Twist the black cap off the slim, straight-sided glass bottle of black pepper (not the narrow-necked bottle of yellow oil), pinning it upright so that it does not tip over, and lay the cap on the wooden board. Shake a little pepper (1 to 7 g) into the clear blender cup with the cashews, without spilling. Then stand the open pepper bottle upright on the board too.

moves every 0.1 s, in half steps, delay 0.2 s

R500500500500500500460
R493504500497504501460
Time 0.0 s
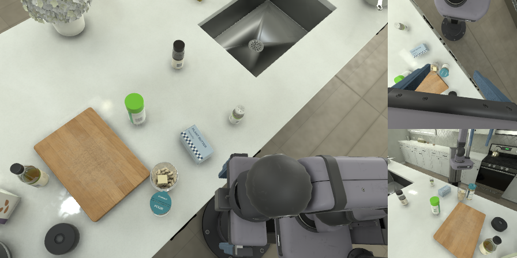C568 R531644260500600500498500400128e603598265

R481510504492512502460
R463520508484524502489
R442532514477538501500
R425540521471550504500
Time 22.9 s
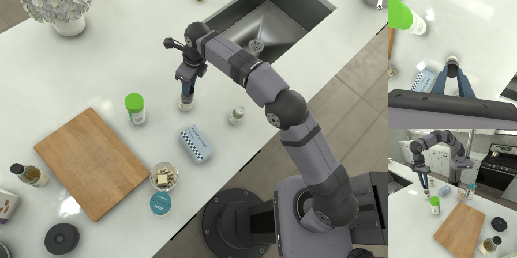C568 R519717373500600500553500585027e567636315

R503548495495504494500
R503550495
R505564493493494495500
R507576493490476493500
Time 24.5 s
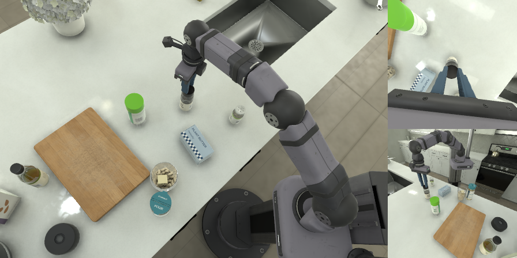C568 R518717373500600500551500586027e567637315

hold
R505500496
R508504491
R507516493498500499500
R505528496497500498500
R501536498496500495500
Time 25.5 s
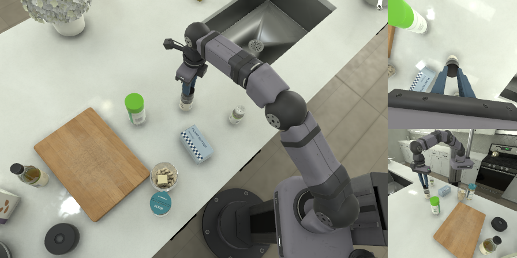C568 R519717372500600500551500586027e566636315

R502548497495480497500
R504548498495474494500
R504548498495468494500
R504548498495462497500
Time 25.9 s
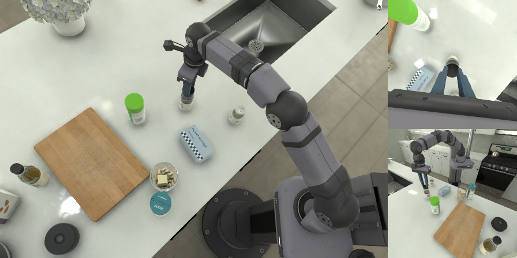C568 R519717372500600500543500590027e567636315

R504548498495456497500
R504548498495448497500
R504548498495446497500
R504548498493464495500
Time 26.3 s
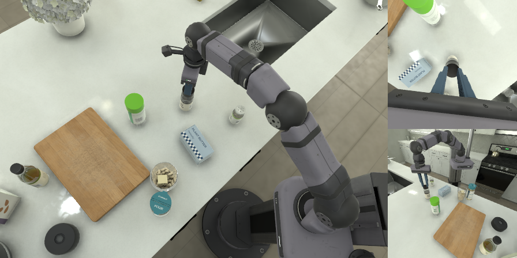C568 R519717372500600500517500599027e567637315

hold
hold
R504534498497498498500
R501520498498498499500
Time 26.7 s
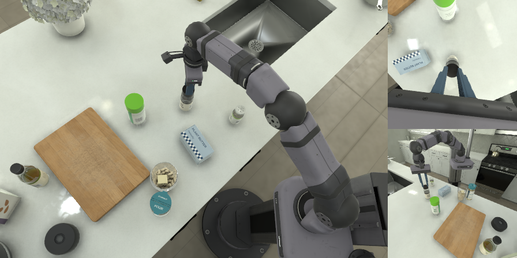C568 R519717372500600500491500600027e566637315

R500506500
R500494500500500500534
R500492500
hold
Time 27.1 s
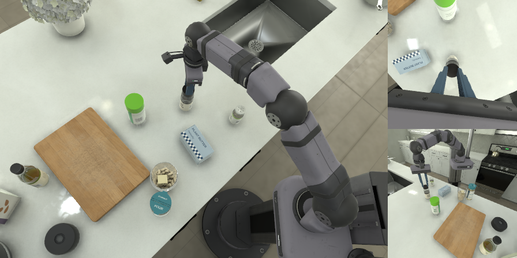C568 R519717372500600500491500600027e567636315

hold
R499502502
R499510502
R500520500
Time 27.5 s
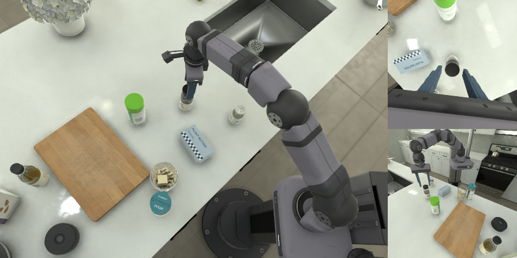C568 R519716372500600500491500600061e567635314

R501524498
R498522499
R498514499
hold
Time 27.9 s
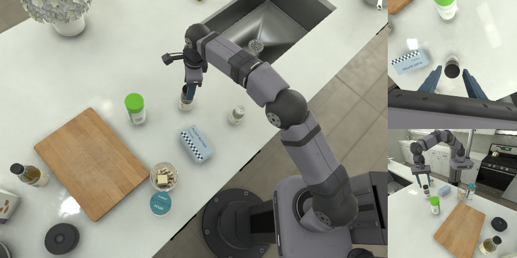C568 R519719372500600500491500600061e567635315

hold
R501498503500500500460
R499500502500500500460
R500502500500500500460
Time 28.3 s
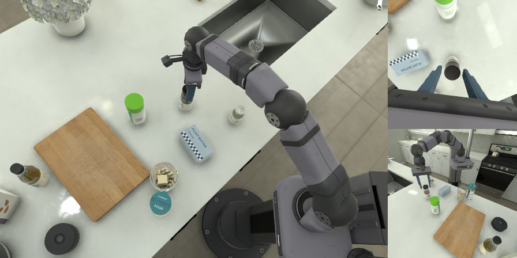C568 R519721372500600500491500600061e567636315

R501502498500500500490
R500504500500500500490
R501512498498500499490
R501522498497496498500
